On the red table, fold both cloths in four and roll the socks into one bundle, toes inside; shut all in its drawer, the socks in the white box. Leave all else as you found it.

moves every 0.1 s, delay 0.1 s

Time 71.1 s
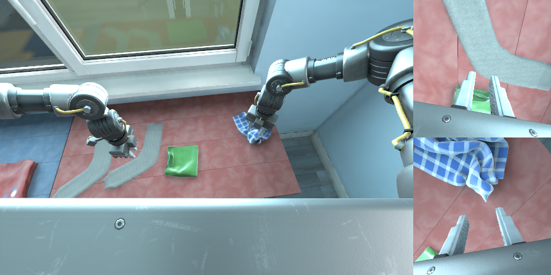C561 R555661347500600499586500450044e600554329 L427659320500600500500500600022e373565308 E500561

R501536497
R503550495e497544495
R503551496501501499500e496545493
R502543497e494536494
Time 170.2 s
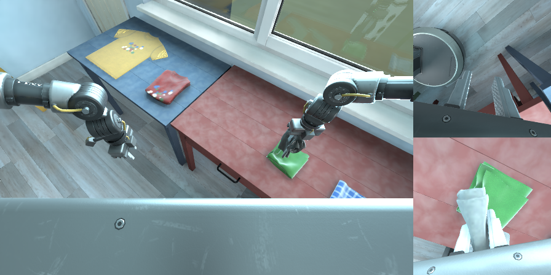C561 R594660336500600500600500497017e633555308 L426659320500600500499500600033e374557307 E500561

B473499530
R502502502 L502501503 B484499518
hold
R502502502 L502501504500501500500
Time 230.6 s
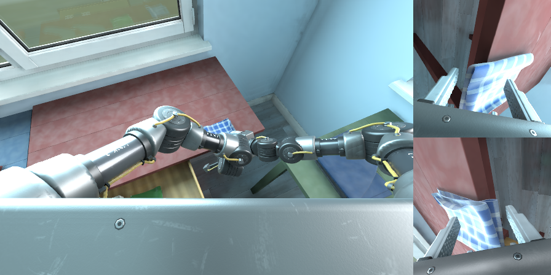C561 R535681347458572555529568433073e620597301 L516681339489572568471432567072e475597311 E500561

R499499500 L498500500
R499499500
hold
hold
hold
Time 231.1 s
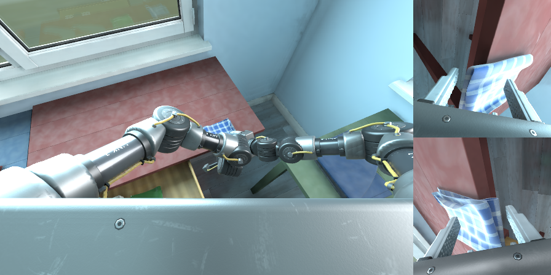C561 R534681347458572555529568433073e620597301 L516681339489572568471432567072e475597311 E500561

R500500500500500500460 L500499500501500500460
R500500500500500500460 L500499499501500500460
R500500499500500500460 L500500499500500500460
L500500500500500500460
R500500500500500500460 L500500501500500500460
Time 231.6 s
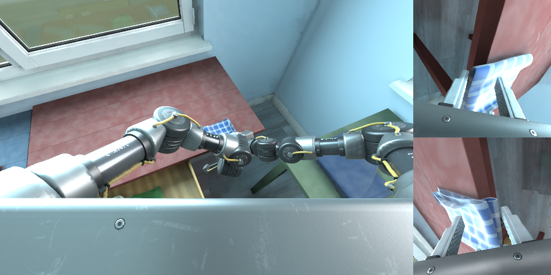C561 R534681347458572555529568433044e620597301 L516681339489572569471432567028e475597311 E500561

R500500500500500500460 L500500500500500500490
R500500500500500500470 L500500500500500500493
hold
hold
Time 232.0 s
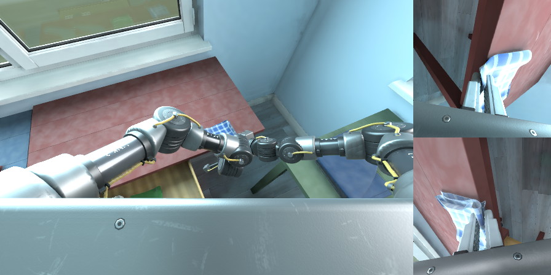C561 R534681347458572555529568433010e620597301 L516681339489572569471431567011e475597311 E500561

L499501501500500500494
L499501500
hold
R499497501498500499500 L499498501498500499500
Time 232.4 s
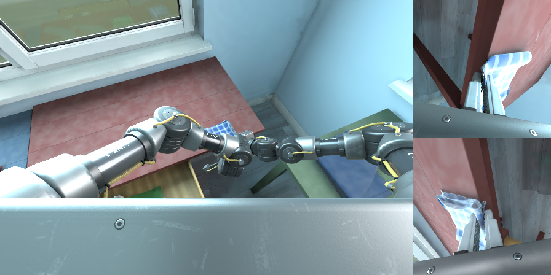C561 R534681347458572555529568433010e620597301 L516680339489571569471431566006e476597311 E500561

R499489503495500498500 L498490502494500498500
R498481504492500497500 L498482504491500497490
R498477504491500496500 L498478504490500496500
R498479503491500496500 L498479503492500496500e487481517
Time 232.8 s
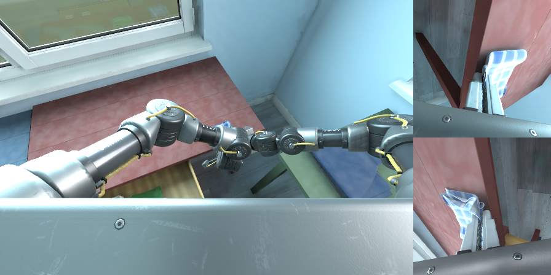C561 R534674347460578548531561427005e620591306 L516674339492579561468440573004e470592316 E500561

R499488502
L500496500
hold
R500499500
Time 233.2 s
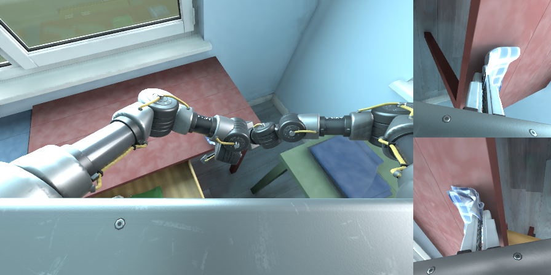C561 R534671348462581544532557424005e619587309 L515671340494581559467443575004e469589319 E500561

R500499500
R499498500499500499500 L499499500499500500500
R491486500495500498500 L492486500495500498500e493478513
R481470499491500496500 L482470500491500496500e481456526
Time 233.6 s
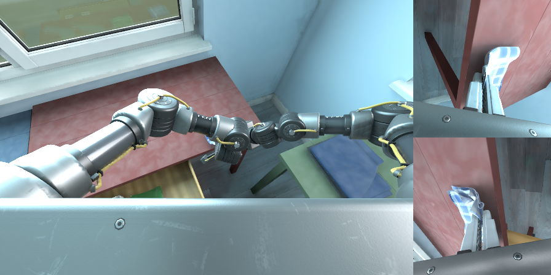C561 R532669348463583542533554423005e618586311 L514669340495582557467445577004e467586321 E500561

R475459499488500494500 L475460500488500495500e472441531
R473457499487499494500 L472457499486500495500e467435528
R474456499486500493500 L473456498486500495500e465431523
R476457498486500493500 L475457497486500495500e463433516
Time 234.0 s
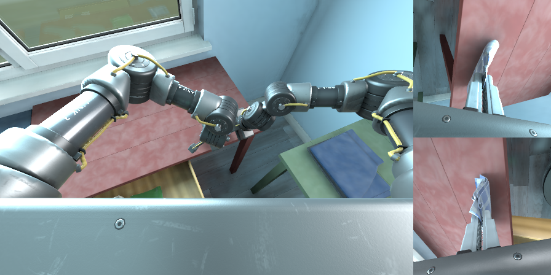C561 R523652347469591527537538415005e604571324 L504652339501591542463461585004e455561332 E500561

R485470498491500495500 L483470497490500497500e474453508
R493486499496500498500 L493486499e488478504
Le498495501
hold
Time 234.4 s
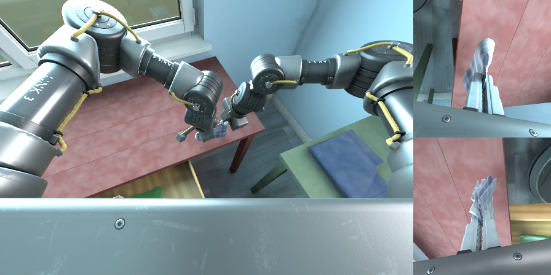C561 R518645347473594520538529412005e596564329 L500645339504594534462470588004e449549334 E500561

L501500500
hold
hold
R499499500 L498499499
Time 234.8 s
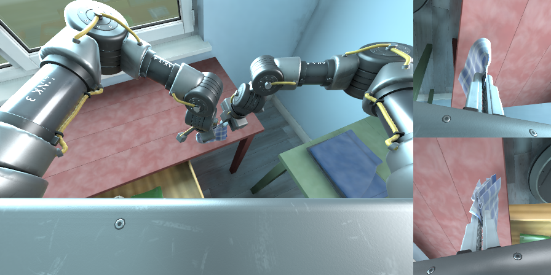C561 R518646347473594520538530412005e596564329 L500646339504594534462470588004e449550334 E500561

hold
L500500500
hold
hold
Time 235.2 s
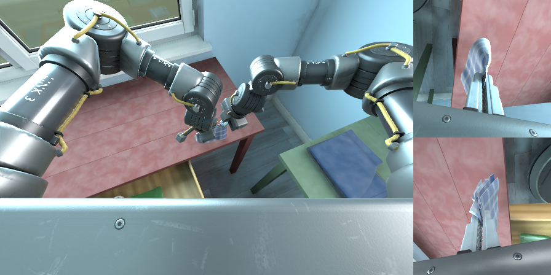C561 R518646347473594520538530412005e596564329 L500646339504594534462470588004e448550334 E500561

hold
hold
B499500505
B498500515
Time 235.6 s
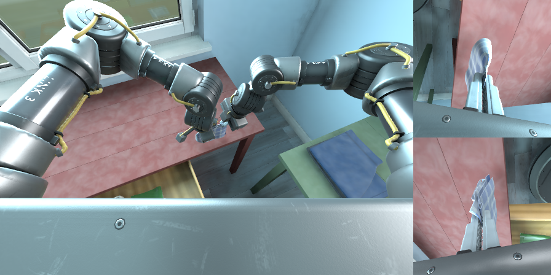C561 R518646347473594520538530412005e596564329 L499646339504594534462470588004e449550334 E500561

B497500529
R497499500 B495500541
L497500500 B493500553
B493500561
